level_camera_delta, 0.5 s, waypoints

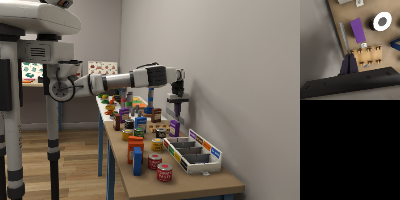R 175 343 1347, 6 100 3, -96 7 -27, 3. Base. Camera 452, 1 20 98, 100 -6 0

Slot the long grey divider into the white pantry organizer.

R510466392499500503497 B500500500
